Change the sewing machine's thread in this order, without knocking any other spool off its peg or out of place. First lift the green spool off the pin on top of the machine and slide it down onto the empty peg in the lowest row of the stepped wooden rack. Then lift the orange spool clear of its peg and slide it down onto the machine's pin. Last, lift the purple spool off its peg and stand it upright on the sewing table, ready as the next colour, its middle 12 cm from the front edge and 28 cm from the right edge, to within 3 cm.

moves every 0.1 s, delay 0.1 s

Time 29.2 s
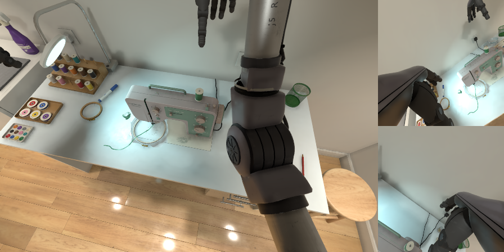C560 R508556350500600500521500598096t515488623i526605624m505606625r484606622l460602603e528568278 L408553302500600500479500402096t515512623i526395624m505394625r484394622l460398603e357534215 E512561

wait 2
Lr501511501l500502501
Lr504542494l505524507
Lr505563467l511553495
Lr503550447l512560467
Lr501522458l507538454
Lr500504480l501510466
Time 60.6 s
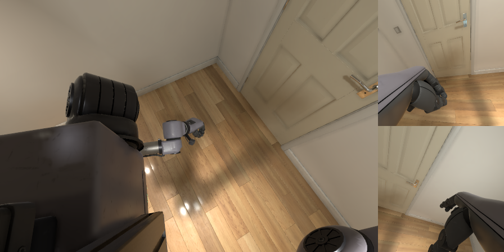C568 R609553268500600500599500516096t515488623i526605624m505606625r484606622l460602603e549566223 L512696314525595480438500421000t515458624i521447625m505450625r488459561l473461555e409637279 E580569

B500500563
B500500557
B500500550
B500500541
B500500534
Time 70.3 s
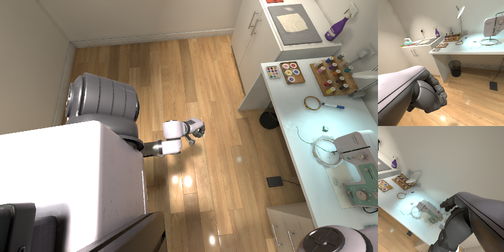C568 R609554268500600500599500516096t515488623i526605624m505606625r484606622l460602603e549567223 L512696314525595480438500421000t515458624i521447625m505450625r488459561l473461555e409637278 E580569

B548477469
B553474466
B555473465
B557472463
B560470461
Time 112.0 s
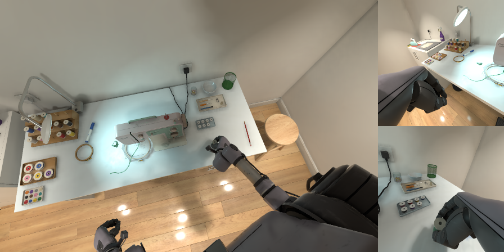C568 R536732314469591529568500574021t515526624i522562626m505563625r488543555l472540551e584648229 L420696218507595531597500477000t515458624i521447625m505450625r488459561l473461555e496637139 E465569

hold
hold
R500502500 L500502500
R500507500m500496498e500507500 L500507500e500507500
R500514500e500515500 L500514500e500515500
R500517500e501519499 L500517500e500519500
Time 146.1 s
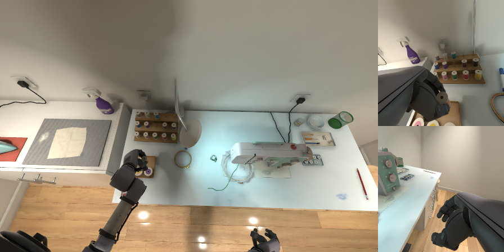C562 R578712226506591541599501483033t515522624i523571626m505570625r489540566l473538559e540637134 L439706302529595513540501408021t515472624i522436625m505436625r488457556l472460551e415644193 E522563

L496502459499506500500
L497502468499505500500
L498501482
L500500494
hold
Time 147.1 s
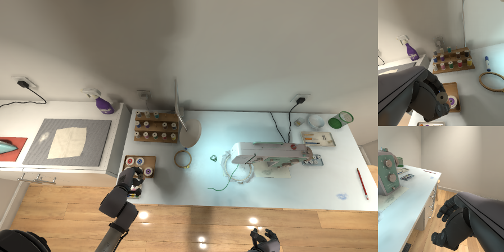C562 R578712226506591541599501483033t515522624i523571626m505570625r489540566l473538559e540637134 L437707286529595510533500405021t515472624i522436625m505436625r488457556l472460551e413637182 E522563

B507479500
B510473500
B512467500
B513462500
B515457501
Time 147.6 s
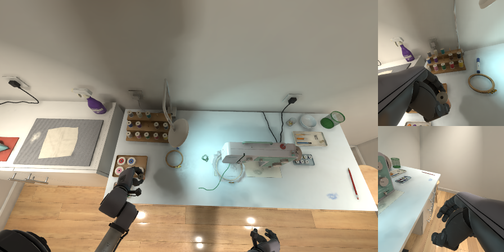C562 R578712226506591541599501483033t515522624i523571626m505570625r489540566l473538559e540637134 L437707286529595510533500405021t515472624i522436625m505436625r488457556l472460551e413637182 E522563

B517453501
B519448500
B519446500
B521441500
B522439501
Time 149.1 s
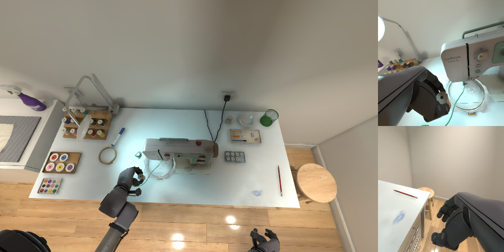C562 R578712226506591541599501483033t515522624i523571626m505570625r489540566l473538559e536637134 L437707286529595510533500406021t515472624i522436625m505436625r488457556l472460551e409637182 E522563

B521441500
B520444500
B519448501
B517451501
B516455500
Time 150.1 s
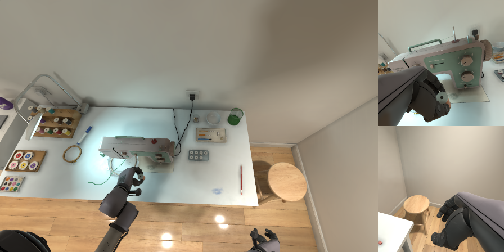C562 R578712226506591541599501484033t515522624i523571626m505570625r489540566l473538559e540637134 L438707286529595510533500406021t515472624i522436625m505436625r488457556l472460551e413637182 E522563

B504488500
hold
hold
hold
hold
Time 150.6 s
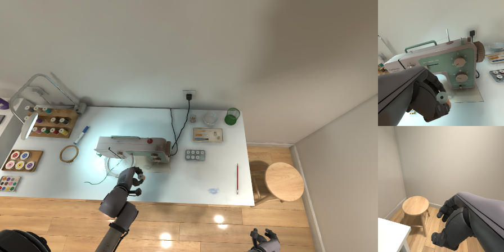C562 R578712226506591541599501483033t515522624i523571626m505570625r489540566l473538559e540637134 L437707286529595510533500406021t515472624i522436625m505436625r488457556l472460551e413637182 E522563

hold
hold
L500486502
L500471505
L500460508
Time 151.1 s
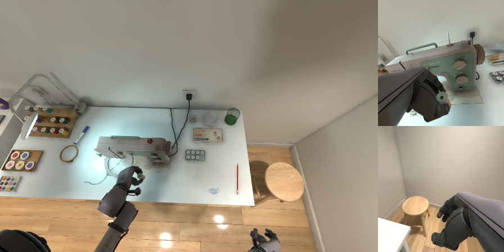C562 R578712226506591541599501483033t515522624i523571626m505570625r489540566l473538559e540637134 L437699287529595510533500406021t515472624i522436625m505436625r488457556l472460551e412637181 E522563

L501454509
L501451509500500499500
L501449512
L501453519
L503457528
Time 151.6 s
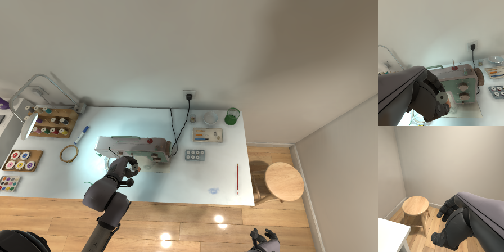C562 R578712225506591541599501484033t515522624i523571626m505570625r489540566l473538559e540637134 L438673295530595511533500406021t515472624i522436625m505436625r488457556l472460551e408639186 E522563

L503468538
L503478545500500499500
L503488547t500487496
L503495543
L503498534
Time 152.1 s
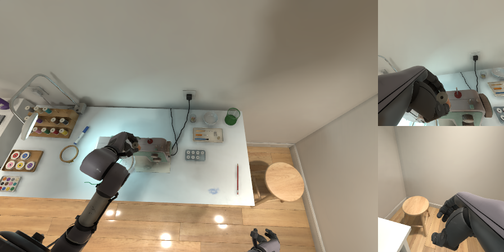C562 R578712226506591541599501483033t515522624i523571626m505570625r489540566l473538559e540637134 L440664316531594510533500406021t515472624i522436625m505436625r488457556l472460551e401647216 E522563

L502499525
L501499514
hold
hold
hold
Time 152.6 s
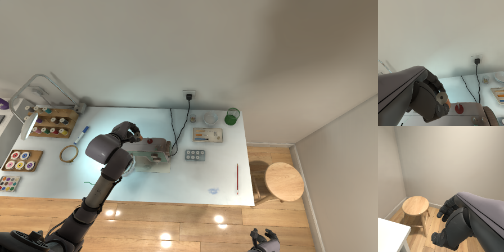C562 R578712225506591541599501483033t515522624i523571626m505570625r489540566l473538559e540637134 L441664323531594510533500406021t514472624i522436625m505436625r488457556l472460551e402648224 E522563

L511501504
L521502507501500500500
L522506507t502487497
L513509504
L506507502
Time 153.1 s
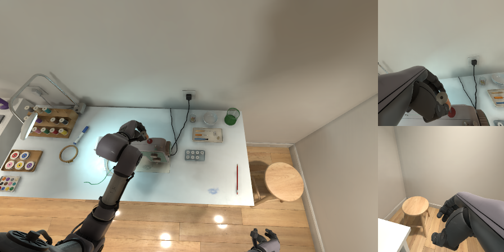C562 R578712226506591541599501483033t515522624i523571626m505570625r489540566l473538559e539637134 L448666325531594511533500406021t515472624i522436625m505436625r488457556l472460551e419653224 E522563

hold
hold
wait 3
L500502500
L500505500
L499506500
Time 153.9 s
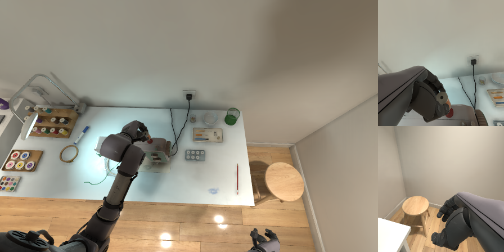C562 R578712226506591541599501483033t515522624i523571626m505570625r489540566l473538559e540637134 L449667325531594511533501406021t515472624i522436625m505436625r488457556l472460551e420653223 E522563

L499506500
L500506500
L500506500t503486496
L500506500
L500505500
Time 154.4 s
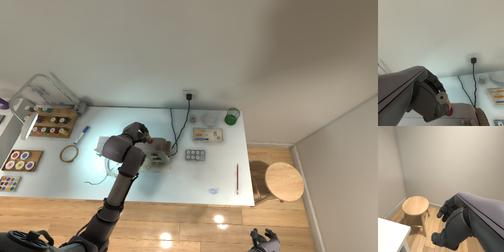C562 R578712226506591541599501483033t515522624i523571626m505570625r489540566l473538559e540637134 L449671325531594511533500406021t516472624i522436625m505436625r488457556l472460551e420653222 E522563

L500505500
L500506500
L500506500
L500505500
L500505500t500487496
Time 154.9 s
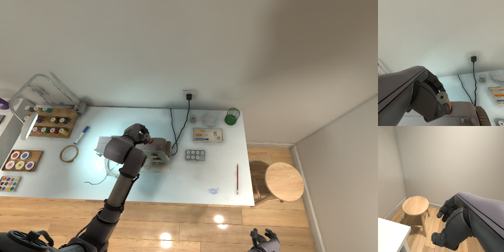C562 R578712226506591541599501483033t515522624i523571626m505570625r489540566l473538559e540637134 L449674325531594511533500406021t516471624i522436625m505436625r488457556l472460551e420653221 E522563

L500506500
L500506500
L500506500
L500506500
L500506500
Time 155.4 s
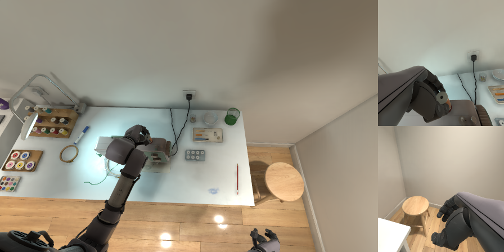C562 R578712226506591541599501483033t515522624i523571626m505570625r489540566l473538559e540637134 L449677325531594511533501406021t515472624i522436625m505436625r488457556l472460551e420653220 E522563

L500505500
L500505500
L500505500
L500504500
L500500500
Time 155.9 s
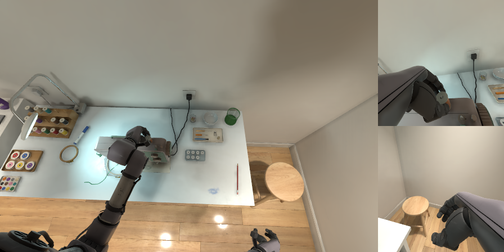C562 R578712226506591541599501483033t515522624i523571626m505570625r489540566l473538559e540637134 L449679326531594512533501406021t515472624i522436625m505436625r488457556l472460551e420653219 E522563

hold
L500500500
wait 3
Lt501491498i500504499m500504499
Lt500498500i500501500m500501500
Lt500501500i500499500m500499500
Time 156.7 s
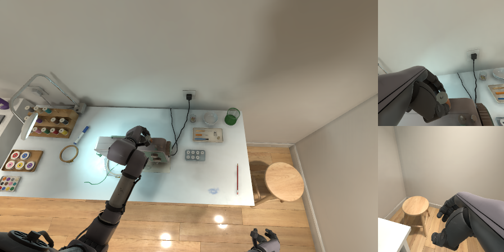C562 R578712226506591541599501483033t515522624i523571626m505570625r489540566l473538559e540637134 L449679326531594511533501406021t515472624i522436625m505436625r488457556l472460551e420653220 E522563

hold
Lt500501500i500499500m500499500
Li500499500m500499500
Lt500503500i500496500m500496500
Li500497500m500497500
Lm500497500r500501502l500501502
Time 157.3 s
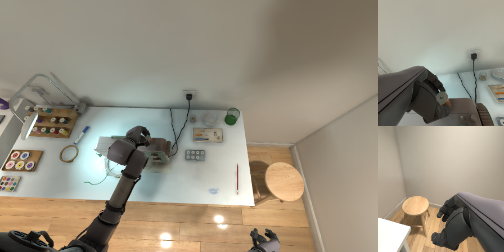C562 R578712226506591541599501483033t515522624i523571626m505570625r489540566l473538559e540637134 L449679326531594511533501406030t515476624i522431625m505431625r488457556l472460551e420653220 E522563

Li500498500m500498500r500502506l500501504
Lr500503506l501502505
Lr500502507l500502505
Ll500501504
Lr500500503l500500503
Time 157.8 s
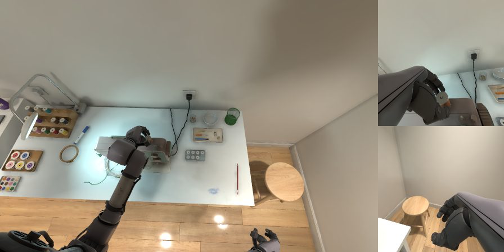C562 R578712226506591541599501483033t515522624i523571626m505570625r489540566l473538559e540637134 L449679326531594511533501406032t515477624i523430625m505429625r489460564l473463558e420653220 E522563

L499498500r500500502
L499493500
L500488500
L501485500
L500485500
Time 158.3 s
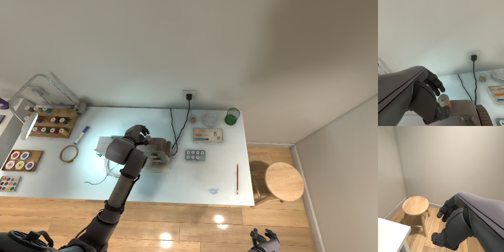C562 R578712226506591541599501483033t515522624i523571626m505570625r489540566l473538559e540637134 L449675325531594511533501406032t515477624i523429625m505429625r489460566l473462559e420653221 E522563

L500484500
L500485499
L499485495
L497488489499500501500
L495495479
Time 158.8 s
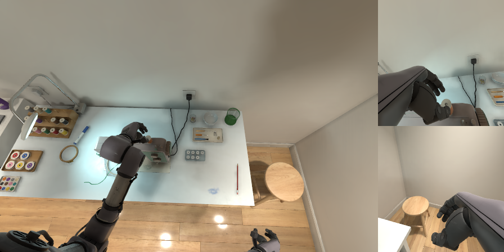C562 R578712226506591541599501483033t515522624i523571626m505570625r489540566l473538559e540637134 L448667323531595511533500406032t515477624i523429625m505429625r489460566l473462559e419653221 E522563

L494503469
L492512460
L491519456
L491526456
L491532460
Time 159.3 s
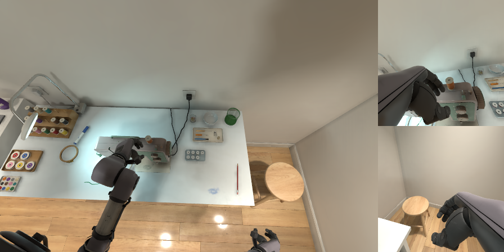C562 R578712225506591541599501483033t515522624i523571626m505570625r489540566l473538559e540637134 L443674302530595511533500406032t515477624i523429625m505429625r489460566l473462559e417646196 E522563

L490539468499500501500
L489546474
L491547483
L491547487
L493540491
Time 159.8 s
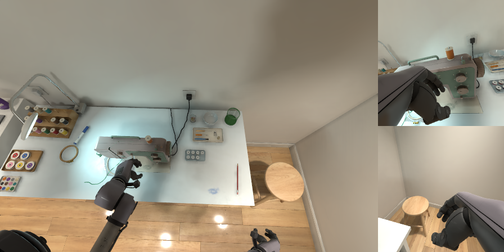C562 R578712225506591541599501483033t515522624i523571626m505570625r489540566l473538559e540637134 L438698290529595510533500406032t515477624i523429625m505429625r489460566l473462559e412638183 E522563

L495530494
L497516497
hold
hold
L500500500
hold
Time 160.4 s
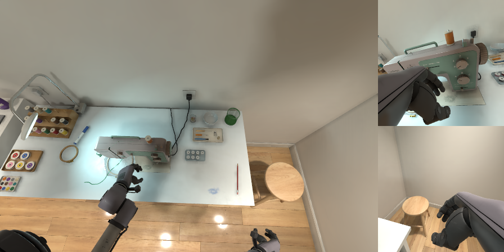C562 R578712226506591541599501483033t515522624i523571626m505570625r489540566l473538559e540637134 L437706288529595510533500406032t515477624i523429625m505429625r489460566l473462559e411638184 E522563

B499504500
B497509500
B494515500
B492521500
B491526500
B489531500
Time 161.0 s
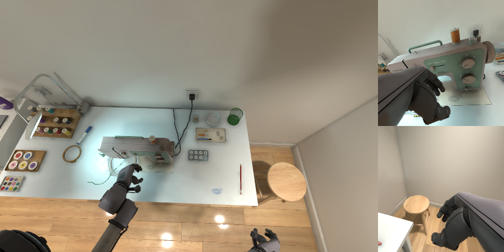C562 R578712226506591541599501484033t515522624i523571626m505570625r489540566l473538559e540637134 L437706288529595510533500406032t515477624i523429625m505429625r489460566l473462559e411638184 E522563

B487536500
B485542500
B484545500
B482550500
B480553500
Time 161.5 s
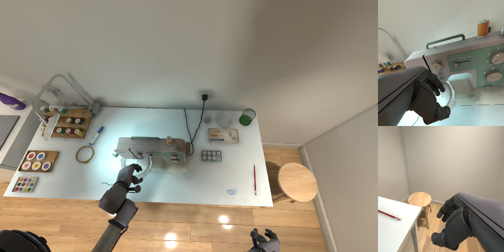C562 R578712226506591541599501484033t515522624i523571626m505570625r489540566l473538559e537637134 L437706288529595510533500406032t515477624i523429625m505429625r489460566l473462559e408638184 E522563

B479557500
B478560500
B478563500
B477564500
B476566501
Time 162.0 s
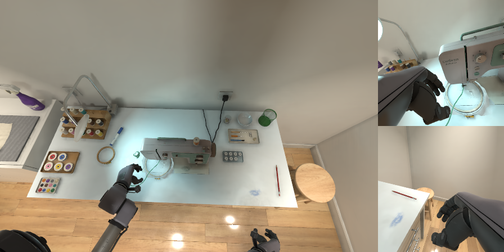C562 R578712226506591541599501484033t515522624i523571626m505570625r489540566l473538559e540637134 L437706288529595510533500406032t515477624i523429625m505429625r489460566l473462559e411638184 E522563

B475568501
B476568500
B476568500
B475569500
B475568500
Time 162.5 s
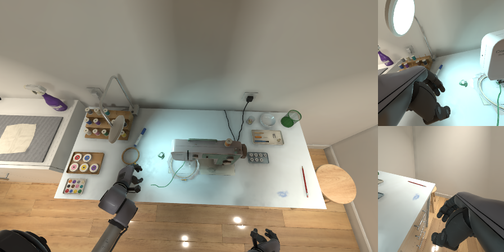C562 R578712226506591541599501483033t515522624i523571626m505570625r489540566l473538559e540637134 L436706288529595510533500406032t515477624i523429625m505429625r489460566l473462559e411638184 E522563

B475569500
B476567500
B477564500
B478560500
B479558500
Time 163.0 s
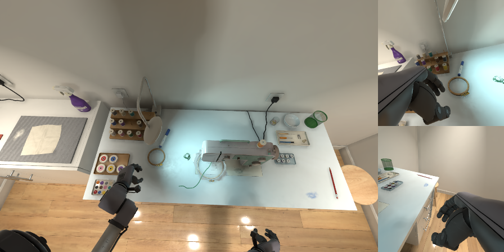C562 R578712226506591541599501483033t515522624i523571626m505570625r489540566l473538559e536637134 L437706288529595510533500406032t515477624i523429625m505429625r489460566l473462559e408638184 E522563

B480555500
B481551500
B483547500
B485544500
B486539500
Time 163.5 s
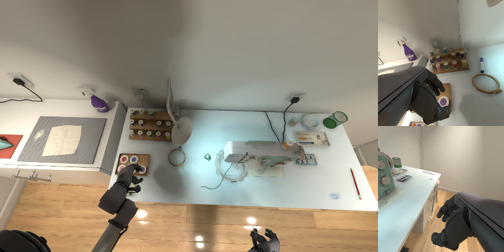C562 R578712225506591541599501483033t515522624i523571626m505570625r489540566l473538559e537637134 L436706288529595510533500406032t515477624i523429625m505429625r489460566l473462559e409638184 E522563

B487534500
B489528500
B492523500
B494518500
B496512500
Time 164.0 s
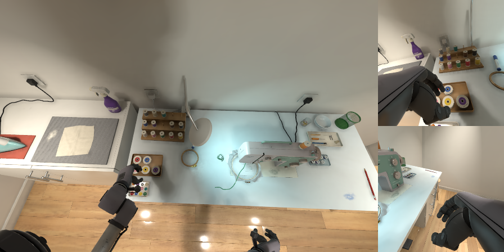C562 R578712226506591541599501483033t515522624i523571626m505570625r489540566l473538559e540637134 L436706288529595510533500406032t515477624i523429625m505429625r489460566l473462559e411638184 E522563

B498506500
hold
hold
hold
hold
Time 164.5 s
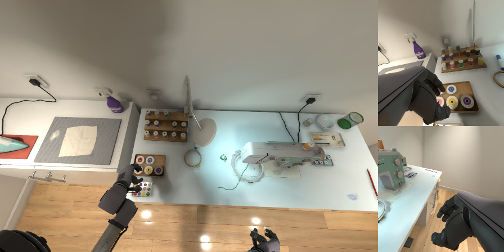C562 R578712226506591541599501483033t515522624i523571626m505570625r489540566l473538559e540637134 L437706288529595510533500406032t515477624i523429625m505429625r489460566l473462559e411638184 E522563

L501500514500498500500
L502501529500496500500
L502501543500495500500
L502501547500495500500
L503500552501494499500
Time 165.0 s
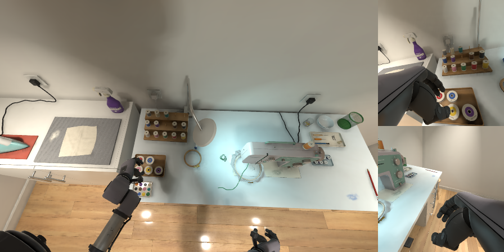C562 R578712225506591541599501483033t515522624i523571626m505570625r489540566l473538559e540637134 L437707302529595512538499408032t515477624i523429625m505429625r489460566l473462559e413646198 E522563

L504501552501493500500
L503501552501492500500
L503501552501492500500
L503502553500492500500
L504503552500492500500
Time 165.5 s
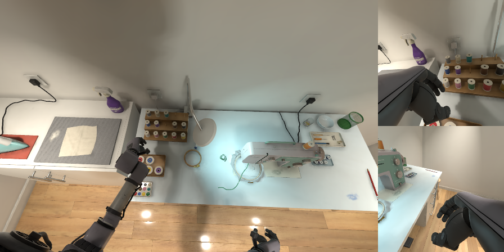C562 R578712225506591541599501483033t515522624i523571626m505570625r489540566l473538559e540637134 L439707331528594517550500414032t515477624i523429625m505429625r489460566l473462559e420653225 E522563

L503505551501492500500
L503508550501493500500
L503511548501493500500
L502511542501494500500
L502510532500495500500
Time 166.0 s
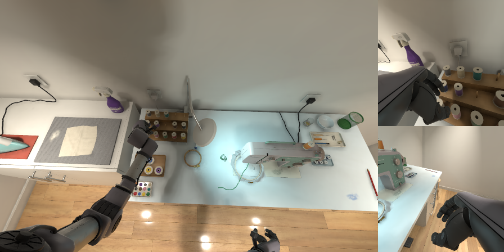C562 R578712226506591541599501483033t515522624i523571626m505570625r489540566l473538559e539637134 L441712358527594521562500421032t515477624i523429625m505429625r489460566l473462559e430651251 E522563

L501509523500495500500
L501506512
L500502503
hold
hold
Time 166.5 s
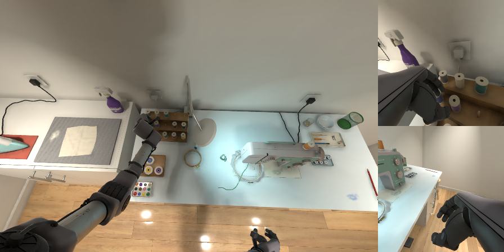C562 R578712225506591541599501483033t515522624i523571626m505570625r489540566l473538559e540637134 L442715366526594522566499425032t515477624i523429625m505429625r489460566l473462559e434649259 E522563

L508500507501500500500
L515502513
L515507512
L507512505
L501514501
